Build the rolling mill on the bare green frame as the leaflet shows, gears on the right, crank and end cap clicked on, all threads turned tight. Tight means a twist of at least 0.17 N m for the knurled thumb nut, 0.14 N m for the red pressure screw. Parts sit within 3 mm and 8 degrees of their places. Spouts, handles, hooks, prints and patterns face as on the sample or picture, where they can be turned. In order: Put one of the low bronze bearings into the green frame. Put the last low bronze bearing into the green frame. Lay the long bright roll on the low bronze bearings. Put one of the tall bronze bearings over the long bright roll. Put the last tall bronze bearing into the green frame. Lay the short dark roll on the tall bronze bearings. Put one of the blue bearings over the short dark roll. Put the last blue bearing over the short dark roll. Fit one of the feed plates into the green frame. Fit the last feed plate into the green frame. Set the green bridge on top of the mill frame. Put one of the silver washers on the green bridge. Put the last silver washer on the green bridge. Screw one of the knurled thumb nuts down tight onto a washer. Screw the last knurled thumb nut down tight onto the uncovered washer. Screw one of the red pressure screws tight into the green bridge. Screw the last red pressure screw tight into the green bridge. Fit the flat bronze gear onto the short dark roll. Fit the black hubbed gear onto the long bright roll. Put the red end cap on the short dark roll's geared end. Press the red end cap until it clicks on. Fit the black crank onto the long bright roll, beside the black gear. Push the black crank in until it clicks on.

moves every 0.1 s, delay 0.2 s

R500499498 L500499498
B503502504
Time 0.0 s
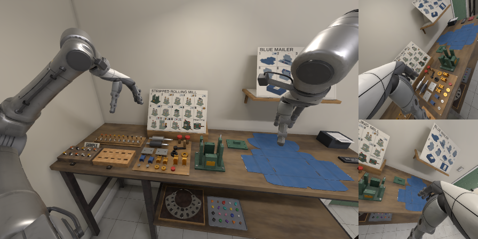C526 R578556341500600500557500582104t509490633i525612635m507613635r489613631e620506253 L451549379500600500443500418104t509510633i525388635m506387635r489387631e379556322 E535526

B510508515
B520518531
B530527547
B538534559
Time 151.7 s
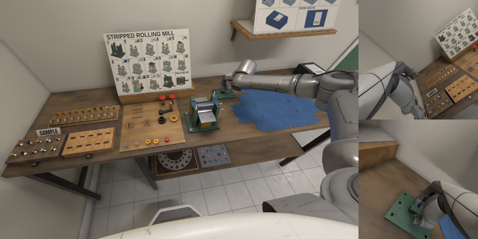C551 R574645423501600497488503599016t516534634i526567635m507567636r489544572e617565324 L360539305500600500516500401104t509510633i525388635m506387635r489387631e347546214 E491551

Rt501512497i499495498m500494497r500500498
Rt503524491i498489496m499488494r500500497
Rt504532486i497484494m499484492r500500497
Rt503531486r500500497
Rt503531486i497484494m499483492r500500497
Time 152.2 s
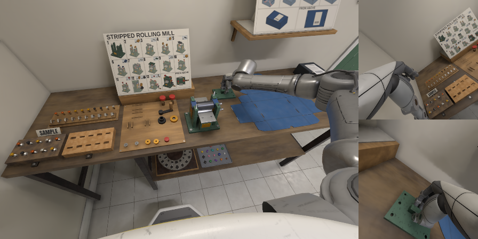C551 R574645423501600497488503599011t516537634i526564635m507564635r489544570e617565324 L360539305500600500516500401104t509510633i525388635m506387635r489387631e347546214 E491551

R500499499t503531486r500500497
Rt503531486r500500497
Rt503531486r500501497
R500495499t503531486r500501497
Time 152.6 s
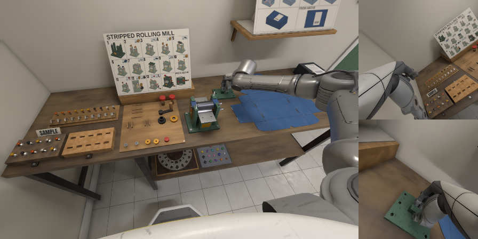C551 R574645423501600497488503599010t516538634i525564635m508564635r489544566e617565324 L360539305500600500516500401104t509510633i525388635m506387635r489387631e347546214 E491551

R500487499t503531486r500501497
R500473499t503531486
R500455499t503531486r500501498
R501440498t503531486
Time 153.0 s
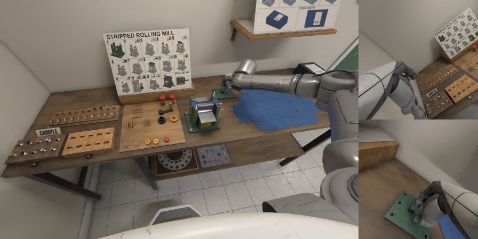C551 R574644422501600496488504599010t516538634i525564635m508564636r489545562e617564324 L360539304500600500516500401104t509510633i525388635m506387635r489387631e347546214 E491551

R500435498t503531486r500501499e505465500
R498436497t503531486e504464499
R494439493t503531486
R488443484t503531486
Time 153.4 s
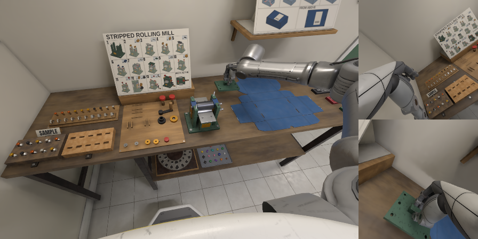C551 R574625422501600497488503599010t516538634i525564635m508564636r489546560e620553322 L360539304500600500516500401104t509510633i525388635m506387635r489387631e347547214 E491551

R481450474500499500500t503531486
R475461464t503531486
R470470459t503531486
R468479456499499500500t503531486
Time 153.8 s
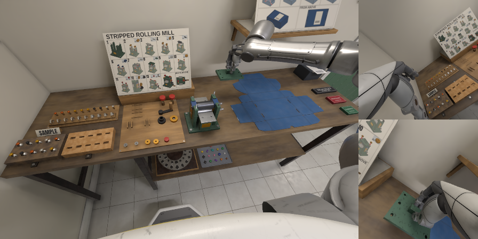C551 R570604416501600497487503599010t516538634i525564635m508564636r489546560e624542319 L360539304500600500516500401104t509510633i525388635m506387635r489387631e347546214 E491551

R466486454499498501500t503531486e504493495
R466491454t503531486m497483491e502494497
R465494453t503531486e498495501
R465495453500499500500t503531486e497498503
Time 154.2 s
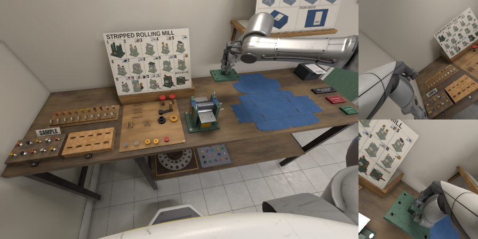C551 R557596400501600497486503599010t516538634i525564635m508564636r489546560e628538315 L360539304500600500516500401104t509510633i525388635m506387635r489387631e347546214 E491551

R465495453t503531486e494499506
R467496455499499500500t503531486e491500509
R469496457499499500500t503531486e489502511
R474498465t503531486e490503511
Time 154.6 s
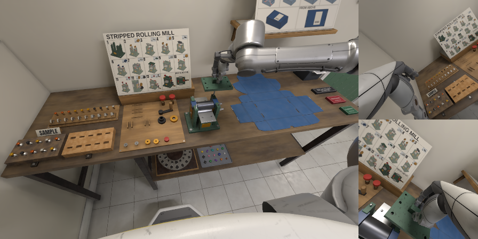C551 R543595381501600498485502599010t516538634i525564636m505563636r489546560e627537315 L360539304500600500516500401104t509510633i525388635m506387635r489387631e347546214 E491551

R483501476t503531486m501484492e491504509
R491501487499499500500t502531486e494503506
Rt502531486e497501503
Rt502531486m498483491
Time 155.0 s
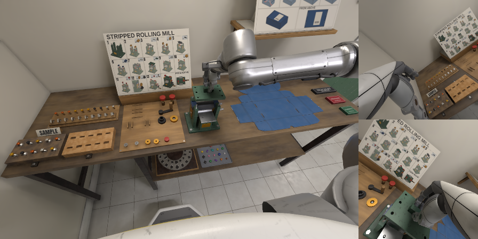C551 R533596368501600498484502599010t516538634i525564636m506563636r489546560e624538319 L360539305500600500516500401104t509510633i525388635m506387635r489387631e348546214 E491551

R501496499t502531486
Rt502531486
R500497499501500500500t502531486
R500498498503500500500t502531486
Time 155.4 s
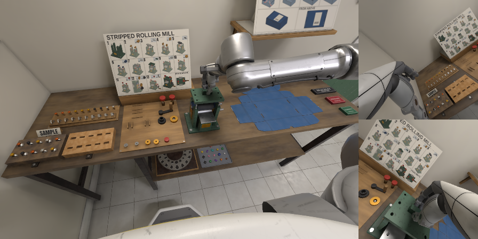C551 R532598366501600497483503599010t516538634i525564636m507564636r489546560e623539320 L360540304500600500516500401104t509510633i525388635m506387635r489387631e347547214 E491551

R500499497504499500500t502531486
R501500497504499500500t502531486
Rt502531486
R501498498501500500500t502531486
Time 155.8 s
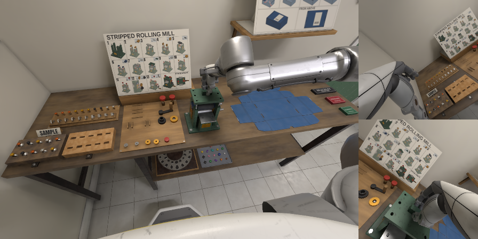C551 R532598366501600500483500599010t516538634i525564636m507564636r489546560e624541320 L360540304500600500516500401104t509510633i525388635m506387635r489387631e347547214 E491551

R500496499501500500500t502531486
Rt502531486
Rt502531486
R501496498t501531486
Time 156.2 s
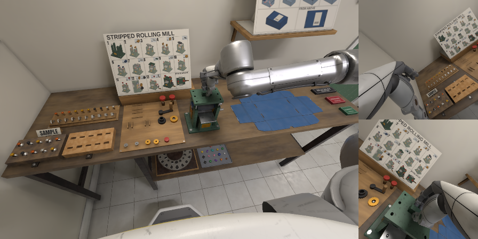C551 R532599366501600502482498598010t516538634i525564636m507564636r489546560e624542320 L360540305500600500516500401104t509510633i525388635m506387635r489387631e347547214 E491551

R501498498501499500500t501531486
R501500498t501531486
R501501499501499500500t501531486
R501501499t501531487
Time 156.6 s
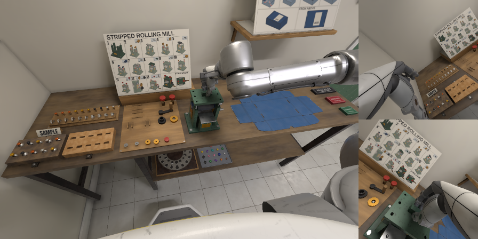C551 R532600366501600503482497598010t516538634i525564636m507564636r489546560e624542319 L360540304500600500516500401104t509510633i525388635m506387635r489387631e347547214 E491551

R501502499t501530487
R500502498t501531486
R500502498t501531486e498501502 Le501498500
R500502498t501531487e498501502 Le501498500
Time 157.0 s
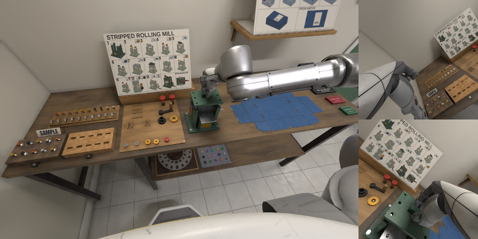C551 R532602366501600504481497598010t516537634i525564636m507564636r489546560e624544319 L360540305500600500516500401104t509510633i525388635m506387635r489387631e347547214 E491551

R501502499t501530487e499500501
R501501499t501530487
R501502499t501531487
R501503498t501530487
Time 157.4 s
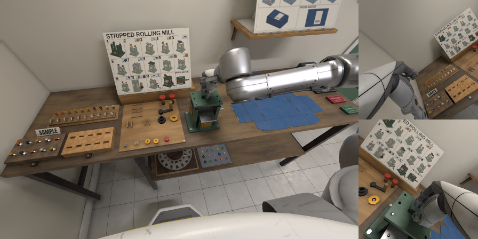C551 R532603366501600504481497598010t516537634i525564636m507564636r489546560e624544320 L360539305500600500516500401104t509510633i525388635m506387635r489387631e347546214 E491551

R501502499t501531486
R501501499t501530486
Rt501530487
Rt500530487
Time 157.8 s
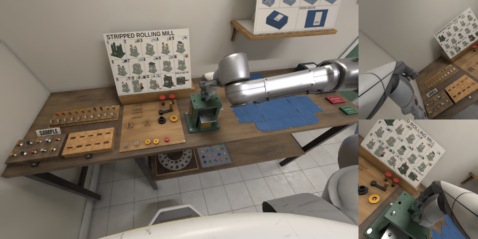C551 R532607366501600504481497598010t516537634i525564636m507564636r489546560e624546320 L360539305500600500516500401104t509510633i525388635m506387635r489387631e347546214 E491551

Rt500530487
Rt500530487
R501496499t500530487
Rt500530487
Rt500530487
Rt500530487
Rt500530487
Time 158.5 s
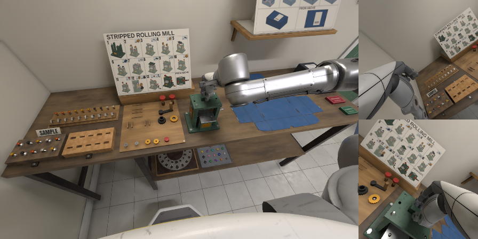C551 R532607367501600504481497598010t516538634i525564636m507564636r489546560e624546320 L360539305500600500516500401104t509510633i525388635m506387635r489387631e348546214 E491551

Rt500530487
Rt500530487
Rt500530487i498485494
Rt500530487
Rt500530487
Rt500530487
Rt500530487
R501499499t499526489i498487495m499485492
Rt499511496i499495498m499494497
Rt500499500i500501500m499500500
Rm500501500
Ri500501500
Rt500500499m500501500
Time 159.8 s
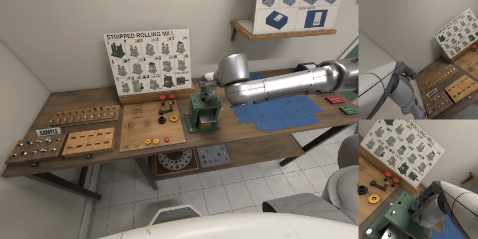C551 R532607367501600504481497598011t516537634i526565636m507564636r489546560e624546320 L360539305500600500516500401104t509510633i525388635m506387635r489387631e348546214 E491551

Rt500499500i500502500m500502500
Rt499495500i500505500m500506499r500499502
Rt499493500i500507500m500507499r500499506
Rt499495500i500504500r500499506
Ri500502500m500502500r500499506
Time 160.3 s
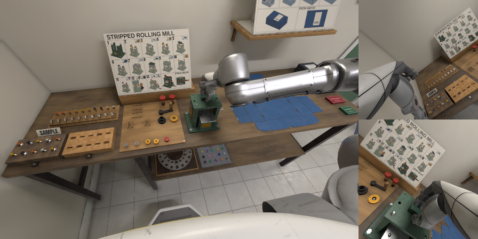C551 R532607367501600504481497598021t516532634i526569636m507570636r489546561e624546320 L360539305500600500516500401104t509510633i525388635m506387635r489387631e348546214 E491551

Rr500499505
Rr500499504
R501496498
R500492498
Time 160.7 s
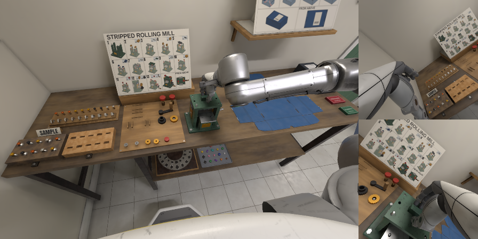C551 R532607367501600504481497598028t515528634i526573636m507573635r489544569e624546320 L360539305500600500516500401104t509510633i525388635m506387635r489387631e348546214 E491551

R500489499
R501488499
R501491499
Rr500500501
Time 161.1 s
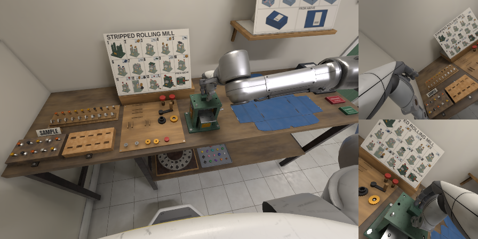C551 R532604367501600504481497598028t515528634i526573636m507573635r489544571e624545320 L360539305500600500516500401104t509510633i525388635m506387635r489387631e348546214 E491551

hold
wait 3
R502499499
hold
hold
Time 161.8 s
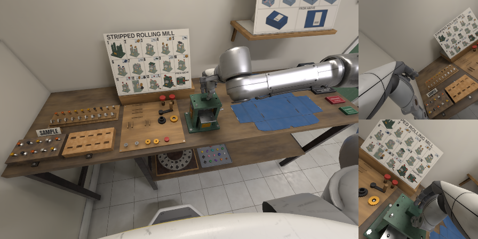C551 R532602367501600504481497598028t515528634i526573636m507573635r489544572e624544320 L360539305500600500516500401104t509510633i525388635m506387635r489387631e348546214 E491551

hold
Ri500501500m500499500
Rt499493502i499509502m499492495
Rt496480502i496523502m499480480
Rt495469500i494532500m499477462
Rt495470497i494528496m500486459
